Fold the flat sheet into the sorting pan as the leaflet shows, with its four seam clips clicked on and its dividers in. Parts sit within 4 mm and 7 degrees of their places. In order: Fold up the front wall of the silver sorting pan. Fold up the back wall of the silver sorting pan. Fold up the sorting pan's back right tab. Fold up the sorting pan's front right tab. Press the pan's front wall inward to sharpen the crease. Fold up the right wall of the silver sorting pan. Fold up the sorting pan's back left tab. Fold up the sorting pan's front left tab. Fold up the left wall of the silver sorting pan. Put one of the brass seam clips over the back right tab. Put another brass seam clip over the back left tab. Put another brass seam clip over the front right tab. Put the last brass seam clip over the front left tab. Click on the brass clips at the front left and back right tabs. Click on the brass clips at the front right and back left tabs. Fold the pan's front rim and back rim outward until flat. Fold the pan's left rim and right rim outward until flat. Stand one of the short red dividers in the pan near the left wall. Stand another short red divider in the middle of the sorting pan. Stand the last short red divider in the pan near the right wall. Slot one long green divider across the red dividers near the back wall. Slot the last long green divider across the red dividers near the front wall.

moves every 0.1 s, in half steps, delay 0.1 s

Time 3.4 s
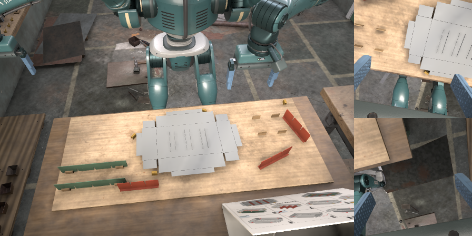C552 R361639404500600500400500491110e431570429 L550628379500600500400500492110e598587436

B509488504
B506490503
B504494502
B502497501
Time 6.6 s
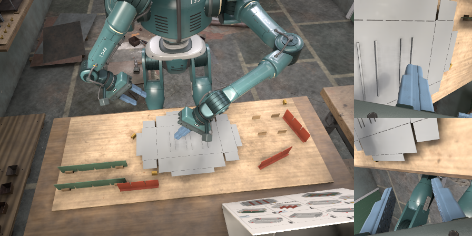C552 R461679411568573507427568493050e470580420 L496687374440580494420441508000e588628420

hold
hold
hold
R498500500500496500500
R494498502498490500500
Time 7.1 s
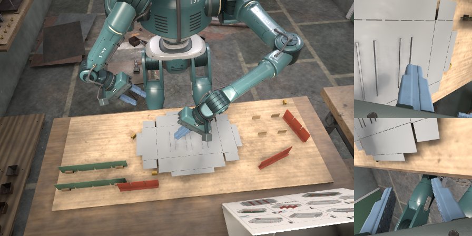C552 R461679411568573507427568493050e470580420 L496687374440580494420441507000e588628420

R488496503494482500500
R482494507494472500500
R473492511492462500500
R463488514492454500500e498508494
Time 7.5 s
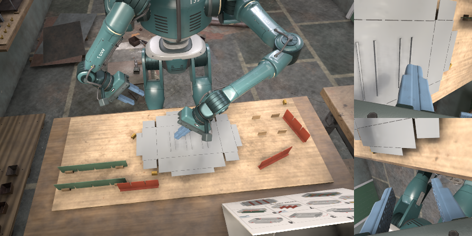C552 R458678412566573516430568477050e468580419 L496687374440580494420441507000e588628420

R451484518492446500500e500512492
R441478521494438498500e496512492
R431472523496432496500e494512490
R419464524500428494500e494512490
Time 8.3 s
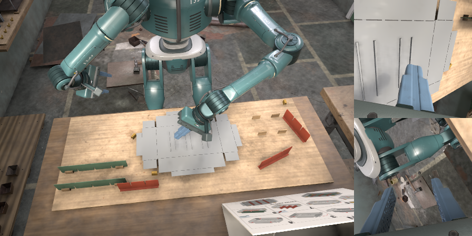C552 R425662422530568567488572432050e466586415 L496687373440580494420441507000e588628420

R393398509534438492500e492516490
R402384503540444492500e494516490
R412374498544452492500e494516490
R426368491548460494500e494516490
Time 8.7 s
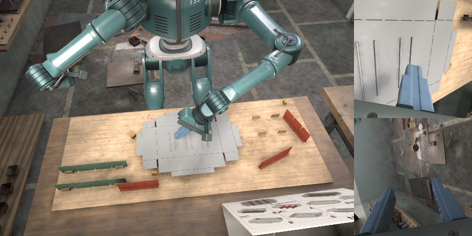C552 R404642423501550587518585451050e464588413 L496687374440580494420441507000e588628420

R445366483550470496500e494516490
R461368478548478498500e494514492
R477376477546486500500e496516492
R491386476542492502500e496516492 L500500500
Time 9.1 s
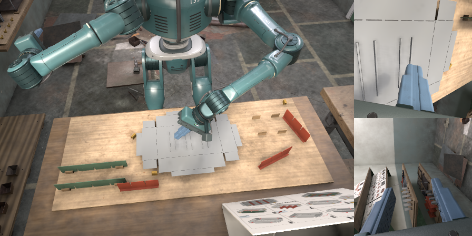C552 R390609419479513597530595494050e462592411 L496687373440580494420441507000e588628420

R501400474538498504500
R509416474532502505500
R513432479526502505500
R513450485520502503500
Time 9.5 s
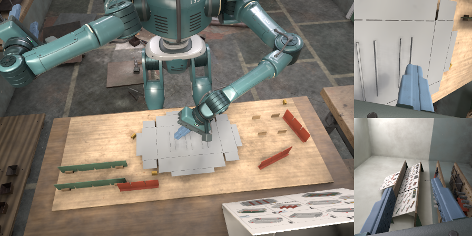C552 R391588414478486597527594520050e461594410 L496687373440580494420441507000e588628420

R511466488514502503500
R506482492
R502494498502502500500
hold
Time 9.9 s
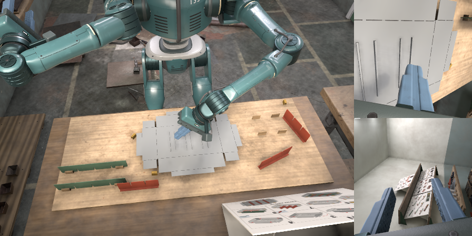C552 R393582411479478595526593527050e461594409 L496687373440580494420441507000e588628420

hold
hold
R498500500
R494500504504502500500
R488498509508508498500e490516492
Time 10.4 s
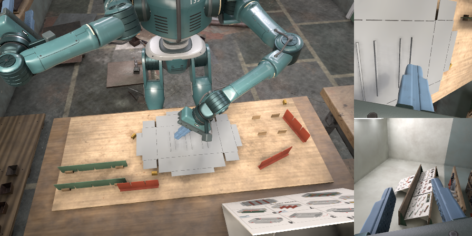C552 R393582412480478595527592527050e460594409 L496687373440580494420441507000e588628420

R481496515512514499500e481524485
R477494521516518497500e475528483
R473490529520524497500e471536483
R472486533522530497500e461544480
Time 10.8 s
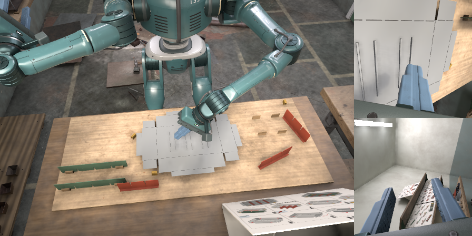C552 R388581416490468594532589534050e455601406 L496687373440580494420441508000e588628420

R476480535526536497500e455552480
R482472537530542497500e449560482
R490464538530548497500e443568485
R502458532530552499500e436576489
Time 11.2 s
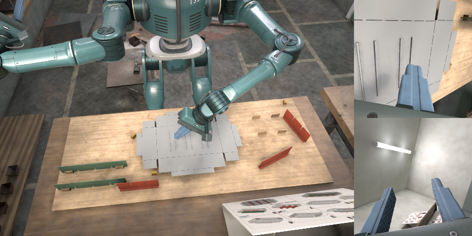C552 R383575424517449584545580540050e444614402 L496687373440580494420441507000e588628420

R519452525530558503500e432580497
R537450512528562509500e426584507
R556452493525566513500e425586515
R575458476523566519500e425584524
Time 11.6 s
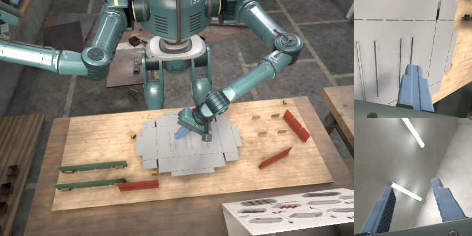C552 R388566429548436560557574534050e432627402 L496687374440580494420441507000e588628420

R592474456519566527500e420588536
R607492435514566535500e420580546
R618518419510562543500e421572554
R624548410508554548500e423566562
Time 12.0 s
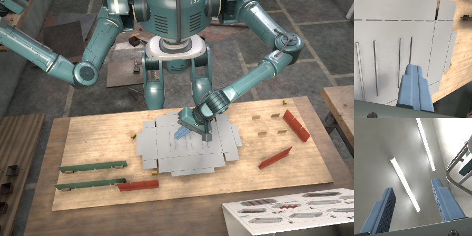C552 R411559417584447512552584514050e410649412 L496687373440580494420441507000e588628420

R625580406503546554500e423558570
R620612410501536558500e424546575
R612640421499526560500e430534577
R599662437499516562500e434522577
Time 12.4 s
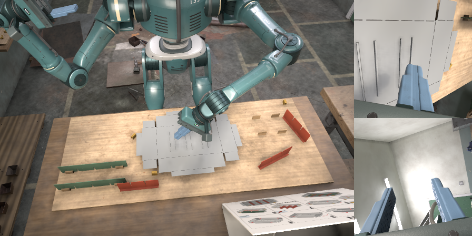C552 R435575399597480484521598505050e398658424 L496687373440580494420441507000e588628420

R586678458499508560500e438512575
R571688481499498558500e442504573
R556688503500490552500e449494568
R541678522502484546500e455488562
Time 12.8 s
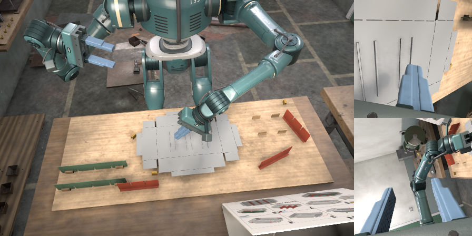C552 R457619389593529479471596504050e382661444 L496687373440580494420441507000e588628420

R530666539502482542500e461482554
R520650551504480536500e466478546
R509630558505478528500e470478539
R503608558505480522500e477480531
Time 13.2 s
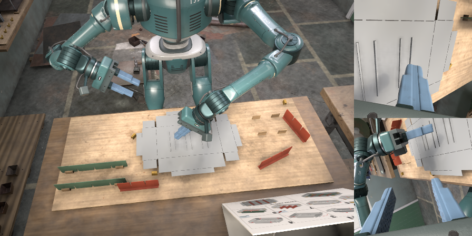C552 R463655398583556493444583499050e375657455 L496687373440580494420441507000e588628420

R501586554505482518500e483482523
R498566548505486514500e487484517
R496548538504490510500e491488514
R499528524502492506500e494492508
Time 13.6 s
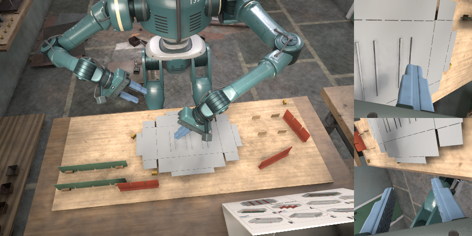C552 R463673409575566505434575495050e372654460 L496687373440580494420441508000e588628420

R500512510
hold
hold
R502500500
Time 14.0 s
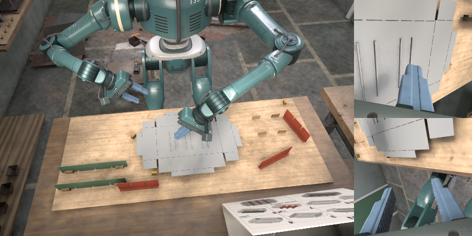C552 R463675412574567507433574493050e371653460 L496687373440580494420441507000e588628420

R518508503502500498500
R538518506502500494500 L500500500498500502500
R556528507500500492500
R566534509500500492500
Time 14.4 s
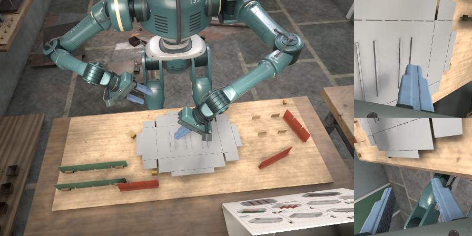C552 R471679413576564508436577494050e375659458 L496687373440579494420440508000e589628421

R570536509500500492500
R568536509500500492500
R554528507500500492500
R536520506
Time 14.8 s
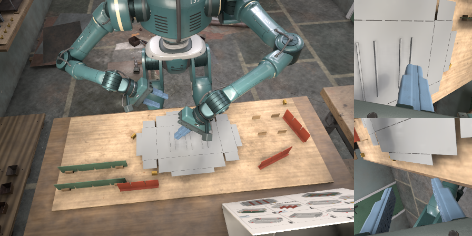C552 R485687414580559508441580494050e384670456 L496687373440579494420440508000e589628421

R518510503500500498500
R506502500
hold
hold
L494520500
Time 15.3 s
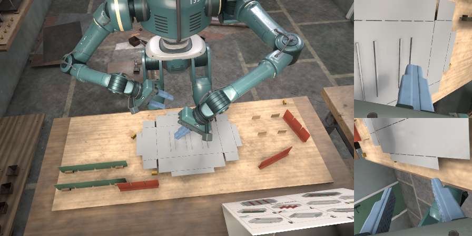C552 R487688415581559508442581494050e386672455 L496687373440579493420440508000e589628421

L490540498
L494538498
L498526500
L498520502
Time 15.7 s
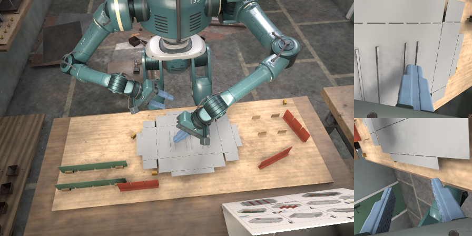C552 R487688415580559508442581494050e386672455 L495693373440579494420440508000e587632420

R500504498 L500518502
R498520492 L502518502
R497536484500502500500 L504524504500500500500
R503536482 L506532508
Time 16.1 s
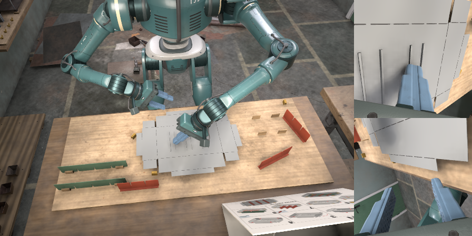C552 R487690414580559508441581494050e386672456 L494696373439579493421439508000e587634420

R513528487 L506540510
R522514493 L507548512
R526506499 L507554514
R518502499 L509556514
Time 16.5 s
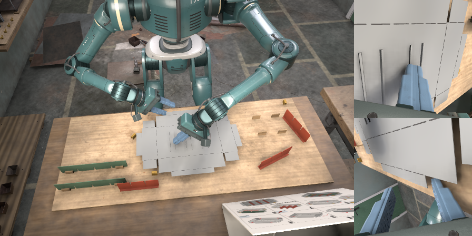C552 R490696412581559508442581494050e390676455 L494696373437577491423437509000e588635421

hold
hold
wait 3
R500500494
hold
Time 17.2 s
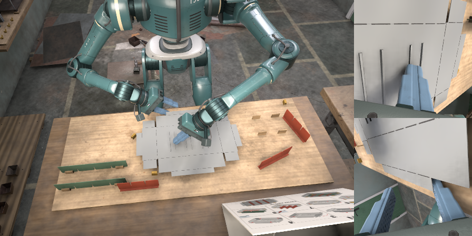C552 R492696412580559507441581495051e391676454 L495696373436576491423436509000e588635422

hold
R502500496
hold
R500490494
R500474492 L507558514
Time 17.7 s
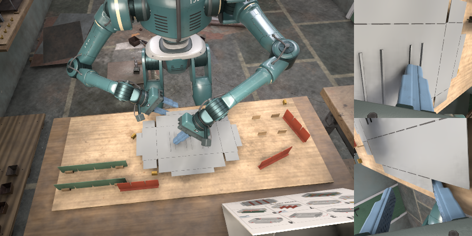C552 R492695412580559508441581495051e391676454 L495696373436576491423436509000e588635422

R503462486
R503456480
R503454472498500502500
R504456462496500506500
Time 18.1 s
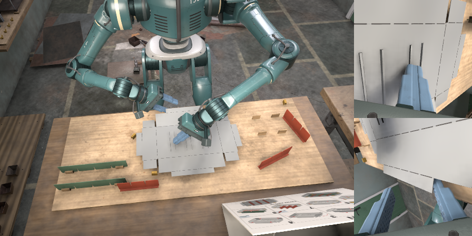C552 R492688410579560509440580496052e392674449 L495695373436576491423436509000e588636422

R504462454496500510500
R504468448495502512500
R503474444495502512500
R503478442495500512500
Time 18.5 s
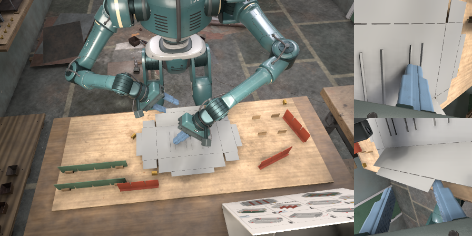C552 R492681402574567508433574495051e396671438 L495696373436576491423436509000e588636422

R501482442496500508500
R501482442494502504500
R501492444
R499508442496502502500
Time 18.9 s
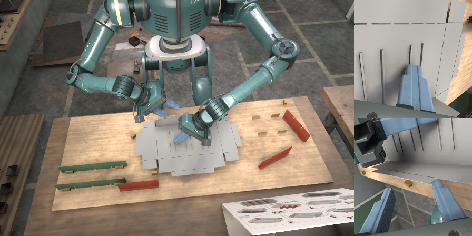C552 R493678392571570508430571494050e401668431 L495696373436576491423436509000e588636422

R498526448
R498540456
R496550466
R495556476
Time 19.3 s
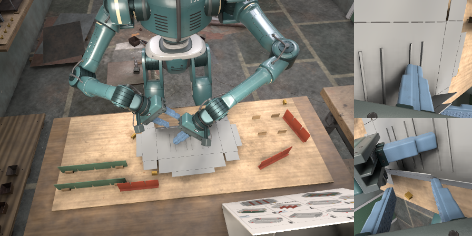C552 R493683385571570507431572493048e403669429 L495696373436576490423436509000e588635421

R495560486
R494562490e507520514
R496558494504500504500
hold
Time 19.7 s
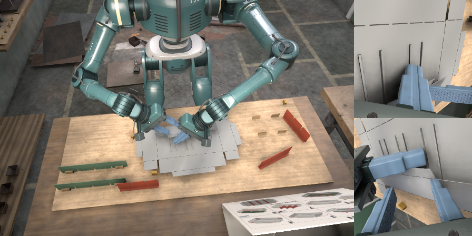C552 R493689382572569505431572492047e404671431 L495696373436576491424436510000e588636421

R496538500
hold
R496536500
hold
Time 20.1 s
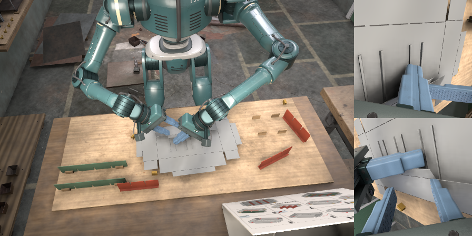C552 R493689382572569505431572492047e404671431 L495696373436576491424436509000e588636421

hold
hold
hold
hold
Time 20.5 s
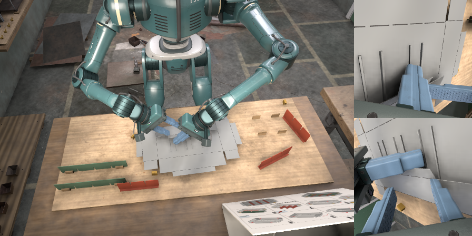C552 R493690382572570505431572492047e404671431 L495696373436576491423436509000e588636421

R494520502
R492496506
R483472511
R475452515
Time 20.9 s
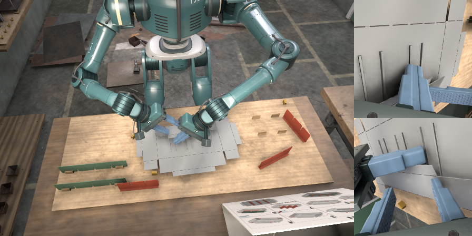C552 R492687384571570506430571493050e404671431 L495696373436576491423436509000e588636421

R473446517
R469454517
R475472513
R490490504
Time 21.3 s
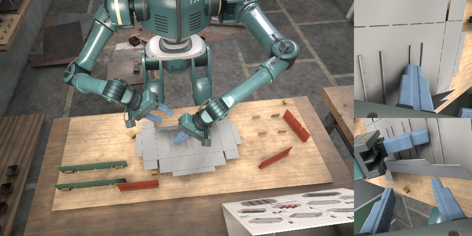C552 R486675388570571506430571493050e397666432 L495696373436576491423437509000e588635422

hold
R500504496
hold
hold
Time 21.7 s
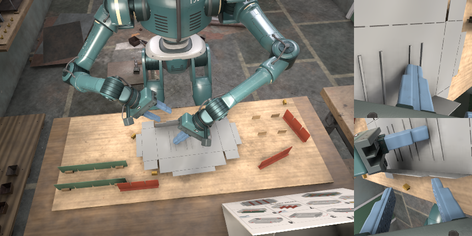C552 R485675388570571506430571493050e397666432 L495696373436576491423437509000e588635421

hold
hold
hold
hold
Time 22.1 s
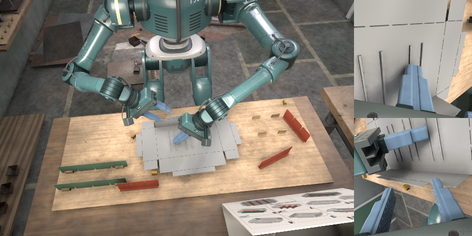C552 R485675388570571506430571493050e397666432 L495696373436576491423437509000e588635421

hold
hold
hold
hold
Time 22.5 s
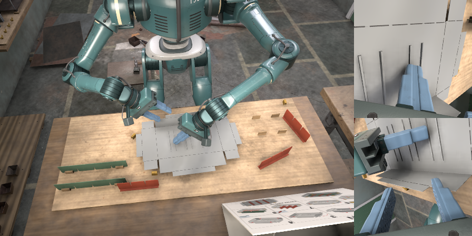C552 R485675388570571506430571493050e397666432 L495696373436576491423437509000e588635421

hold
hold
hold
hold
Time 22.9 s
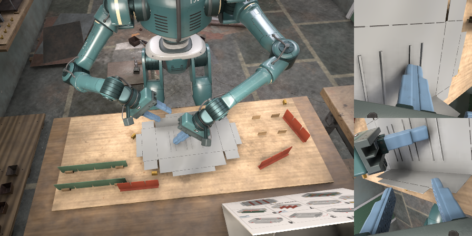C552 R485675388570571506430571493050e397666432 L495696373436576491423437509000e588635421

hold
hold
hold
R485502473502502498508
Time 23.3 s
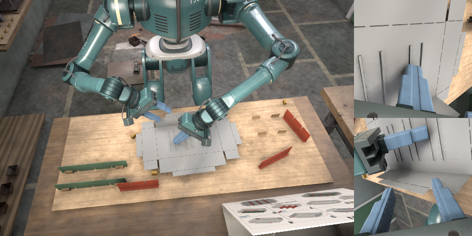C552 R485675388570571506430571493050e397666432 L495696373436576491423437509000e588635422

R472502449502504498500
R480502423500506496500
R497500404500506496500
R509502396500508496500
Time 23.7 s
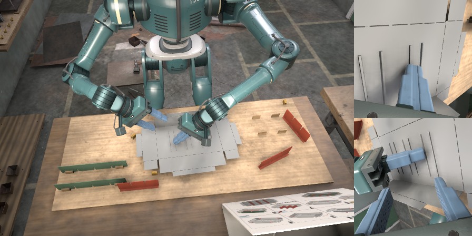C552 R481675373573569504432573496058e400663427 L495696373436576491423437509000e588635422

R515502395500510494500 L507554512
R519506395500510494500 L506536506
R525510399500508496500 L502512502
R534522410500508496500 L500490504506498492500
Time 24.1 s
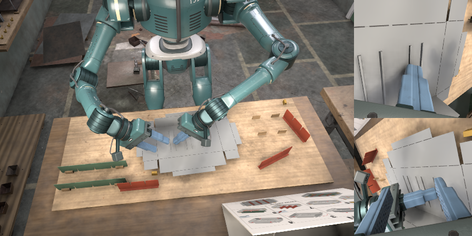C552 R485676351576565500435576501058e413659416 L494696373438578493422438508000e587635421

R542534424498508498500 L500470510508492496500
R540540450 L497470520512484501500
R531536471498504500500 L495492528516476501500e508474500
R519524487 L495506530518474501500
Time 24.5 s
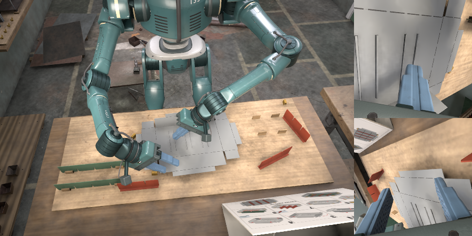C552 R493683339577564497436577503058e426656411 L494691377439579492421439493000e589629421

L495508528518476501500
L497514518512484501500
R500502500500500500500 L500522506
R500504500 L500524502
